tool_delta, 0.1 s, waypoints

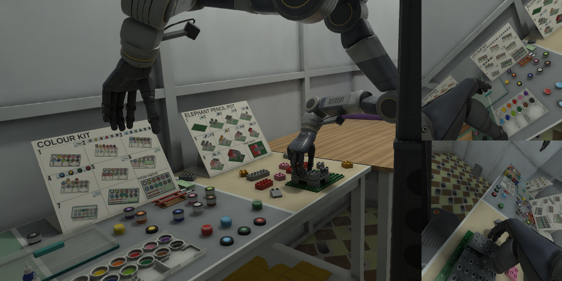R 298 366 1075, 0 100 -2, -75 -1 -66, 39, tips 15 20 124, 23 73 126, 6 74 125, -10 42 63, -22 40 57. L -149 91 629, 0 100 0, 66 0 -75, 96, tips 15 12 123, 21 -106 124, 4 -106 125, -13 -107 122, -28 -104 102. Base. Camera 422, -2 21 98, 100 9 0

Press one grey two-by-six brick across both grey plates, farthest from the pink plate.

R502499481497498500500t500500500i500501500m500500500r500500500l500500501 L500500500501500499500t500500500 B500500500
